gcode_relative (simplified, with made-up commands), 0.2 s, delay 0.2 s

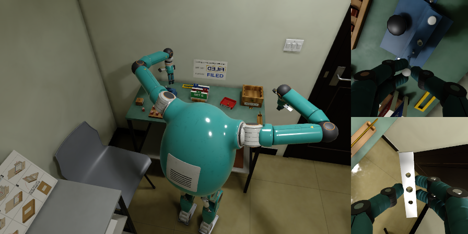R 501 -322 225, 55 -11 -83, 74 -40 55, 13, tips 0 -16 145, 12 14 147, -12 15 147. L 479 484 144, -4 -5 -100, 72 69 -6, 2, tips 0 9 145, 12 -10 147, -12 -9 146. Base. Camera -775 -342 1257, 60 38 -70, 50 -86 -4

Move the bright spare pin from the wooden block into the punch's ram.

T1 G91 G1 X0.0 Y0.0 Z0.0 A0.0 B0.0 C0.0 S0.3
T2 G91 G1 X-0.1 Y0.1 Z-3.5 A0.0 B0.0 C0.0 S0.0
